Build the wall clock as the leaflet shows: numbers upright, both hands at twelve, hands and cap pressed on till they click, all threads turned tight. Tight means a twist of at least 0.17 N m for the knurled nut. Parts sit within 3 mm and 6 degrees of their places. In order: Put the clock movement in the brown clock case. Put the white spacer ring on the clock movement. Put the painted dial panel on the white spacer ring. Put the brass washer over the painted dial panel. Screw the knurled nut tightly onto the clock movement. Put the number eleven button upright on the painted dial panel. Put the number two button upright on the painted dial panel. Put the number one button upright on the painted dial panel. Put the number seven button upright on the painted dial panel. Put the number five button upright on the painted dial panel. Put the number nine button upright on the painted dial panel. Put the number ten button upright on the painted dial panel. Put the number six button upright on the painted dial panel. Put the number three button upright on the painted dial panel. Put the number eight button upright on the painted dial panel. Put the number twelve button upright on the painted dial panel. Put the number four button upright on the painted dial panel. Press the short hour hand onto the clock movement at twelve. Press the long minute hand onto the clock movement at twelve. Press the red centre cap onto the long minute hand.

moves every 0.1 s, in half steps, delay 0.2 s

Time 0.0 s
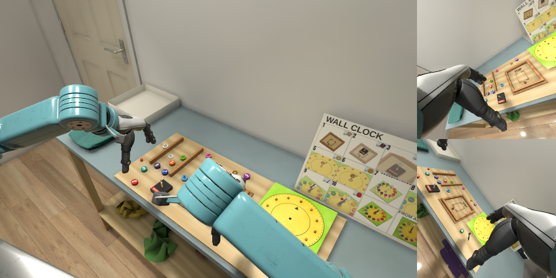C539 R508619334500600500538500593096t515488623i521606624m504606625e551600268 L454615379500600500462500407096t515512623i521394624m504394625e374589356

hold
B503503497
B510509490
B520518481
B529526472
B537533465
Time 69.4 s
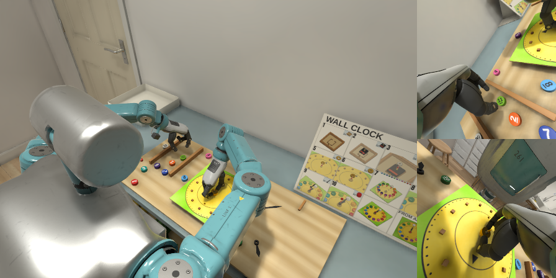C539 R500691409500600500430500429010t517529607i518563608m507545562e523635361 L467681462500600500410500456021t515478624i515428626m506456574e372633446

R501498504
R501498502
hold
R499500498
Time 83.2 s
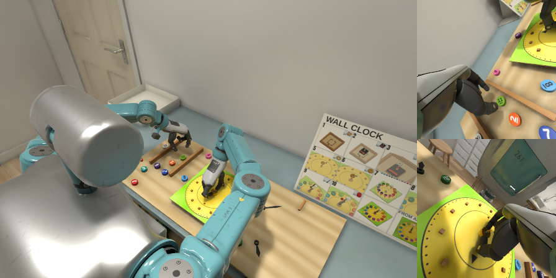C539 R499691409500600500431500428010t517529607i518563608m507545562e523636361 L467681462500600500410500456021t515478624i515428626m506456574e372633446

R501502502
hold
R498504501
R498504504
R499500506
R500500503
R500500500
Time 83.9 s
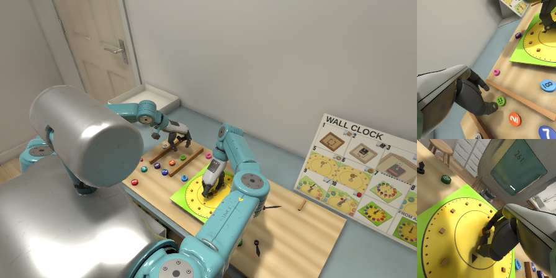C539 R500691409500600500431500428010t517529607i518563608m507545562e522636361 L467681462500600500410500456021t515478624i515428626m506456574e372633446

R499500498
hold
hold
R500500500500518500500t501510496i502488493e517494492
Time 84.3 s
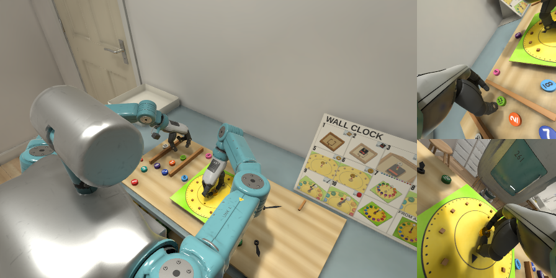C539 R500691409500600500431500428010t517529607i518563608m507545562e523636361 L467681463500600500410500456021t515478624i515428626m506456574e372633446

R500502500500538500500t502511495i503487492
R501502502500568500500e558506458
R501502502500594500500
R504502502501608502500
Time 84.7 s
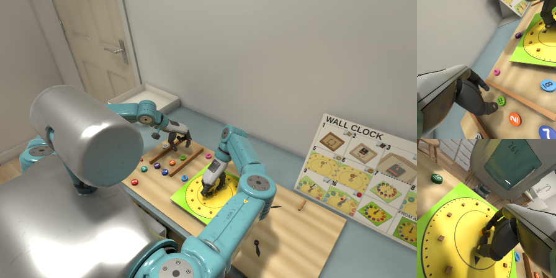C539 R500691409500600501418501443010t517529607i518563608m507545562e526635359 L467681462500600500410501456021t515478624i515428626m506456574e372633446

R503502500500612503500
R504502499500612503500
R504502499501610502500
R503500498501598502500
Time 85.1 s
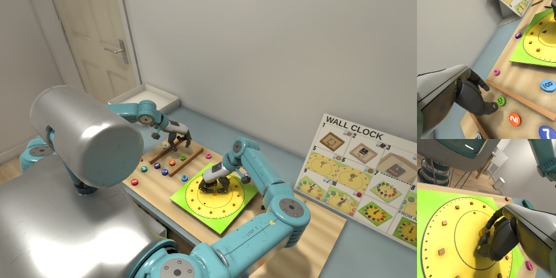C539 R500691410501600500401501517010t517529607i519563608m507545562e542638343 L467681462500600500410501456021t515478624i515428626m506456574e372633446

R502502499501588502500e528474458
R502502499501582502500
R500502497501580502500
R500502497500582503500
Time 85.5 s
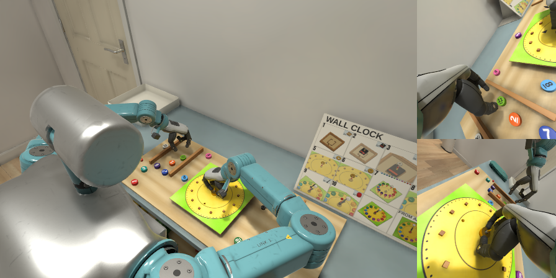C539 R501691409501600500436501577010t517529607i519563608m507545562e551636330 L467681462500600500410501456021t515478624i515428626m506456574e372633446

R500502497498590501500
R500502497500602500500e480530526
R500502497502608499500
R499500498502610499500
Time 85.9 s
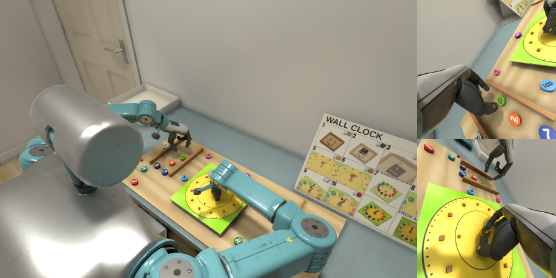C539 R501691409500600499494501600010t517529607i519563608m507545562e552637329 L467681462500600500410500456021t515478624i515428626m506456574e372633446

R499500498500612500500e439534572
R499500498500612500500e430526577
R496502498499612498500e430500579
R496502498499612498500e434464581
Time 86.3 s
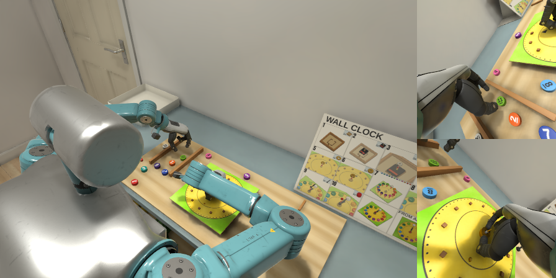C539 R501691408499600500568500574010t517529607i519563608m507545562e542645340 L467681462500600500410500456021t515478624i515428626m506456574e372633445

R494500499499604498500e442434575
R497500500499592498500e446430562
R497500500499564498500e461452538
R497500500497530500500
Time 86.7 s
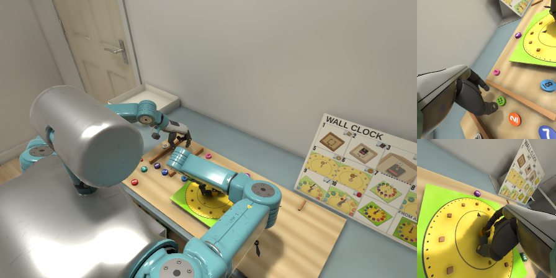C539 R501691408499600501600501505010t517529607i519563607m507545562e530639356 L467681462500600500410500456021t515478624i515428626m506456574e372633446

hold
hold
Ri501488493
R498500501500496500500t501505498i500494497
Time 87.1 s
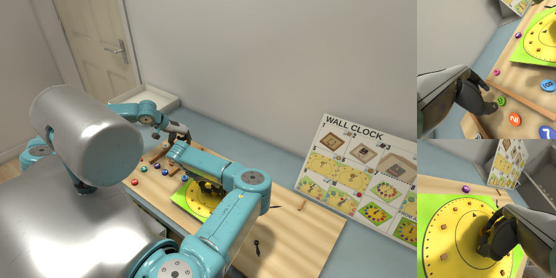C539 R500691408500600501599500484010t517529607i519563608m507545562e525633360 L467681462500600500410500456021t515478624i515428626m506456574e372632445

R500500500500488500500t500499500i501500500e506484501
R500500500500466500500i501501500
R501500502499442498500t500498500i501502500
R504500502500416500500t499497500e547468469
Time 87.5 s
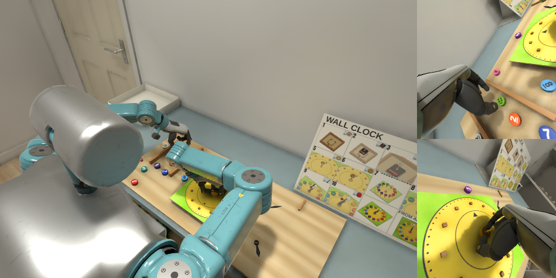C539 R500691408500600501600500491011t518529607i519564608m507545562e525632360 L467681462500600500410500456021t515478624i515428626m506456574e372633446

R504500502500400500500t499496501i500502500
R503500500500392500500t499495501i500503500e566462444
R503500500500392500500t500498500i499503500m500499503
R502498503500392500500t500500499m500498507e561468432
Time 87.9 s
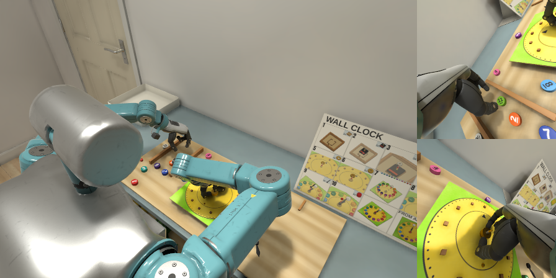C539 R501691408500600500585500552016t517525607i519566608m507545562e534625354 L467681462500600500410501456021t515478624i515428626m506456574e372632445

R502498503501390502500i498501500m500498507
R500500503501390502500t500501499m500499507e542468437
R501500502501396502500m500501505
R502498503501418502500m500501504
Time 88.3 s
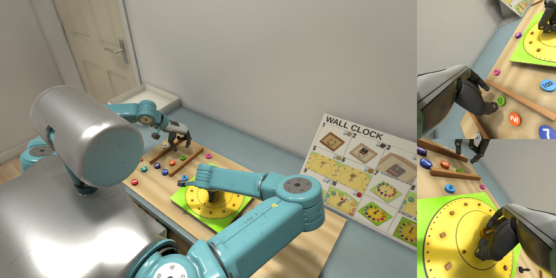C539 R501691409500600500521500598017t517524607i518569608m507543569e547619341 L467681463500600500410500456021t515478624i515428626m506456574e372633446

R501498504500442503500
R501498504498454501500
R500498503500456500500
R502500503502456499500e493488508
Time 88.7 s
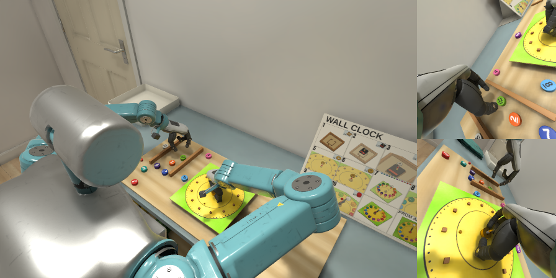C539 R501691409500600500466500594017t517524606i517569608m507543574e550611335 L467681462500600500410500456021t515478624i515428626m506456574e372633446

R501500504502454499500e509536495
R500500503500450500500e519576485
R500500500498448501500e513586490
R499502498500446500500e502580499
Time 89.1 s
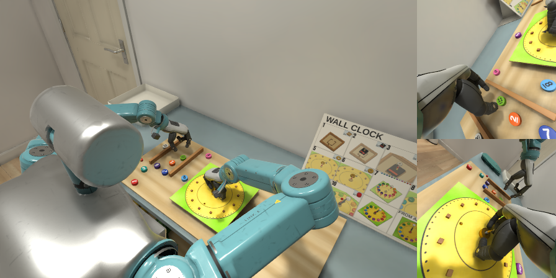C539 R501691410501600501437500578017t517524606i517569608m507544574e549610336 L467681463500600500410500456021t515478624i515428626m506456574e372633446

R498502501500428500500e485582517
R498500501500406500500
R497500500500394500500
R494500499502390499500
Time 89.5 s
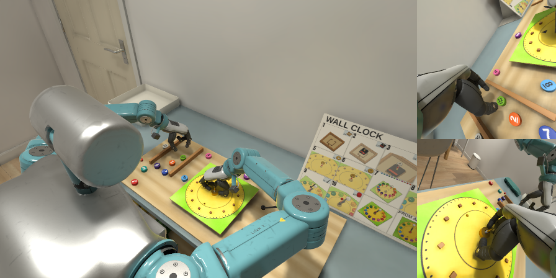C539 R501691410500600500408500540017t517524606i517569608m507544574e549627336 L467681462500600500410500456021t515478624i515428626m506456574e372633446

R494500499500390497500
R497502500500390497500e409490585
R497500500500390497500
R499500498499390496500
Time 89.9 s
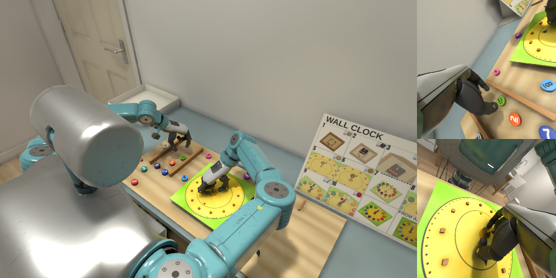C539 R500691409499600501407499462017t517524606i517569608m507544574e536634352 L467681462500600500410500456021t515478624i515428626m506456574e372633446

R500500497501398494500
R502498499501412494500e442482532
R503498500501442494500
hold
